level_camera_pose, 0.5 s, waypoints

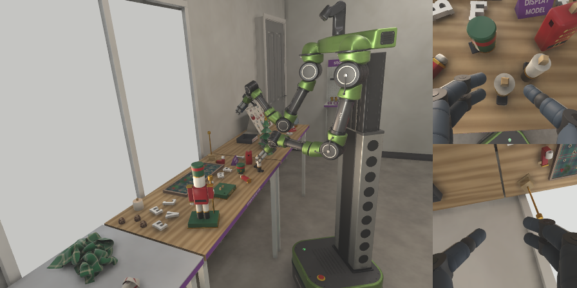R 147 384 2021, -53 81 26, -53 -7 -85, 48, tips 0 -33 145, 12 31 146, -12 32 146. L 238 654 1689, -51 79 35, 57 0 82, 48, tips 0 33 145, 12 -32 147, -12 -32 147. Base. Camera 1597, -3 30 95, 100 9 0
R537596755447581526447493415048t500500500i500500500m500500500 L560664672449579535557500582048t500500500i500500500m500500500 B500500500

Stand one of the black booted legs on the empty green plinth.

L558670673449579535557500582048
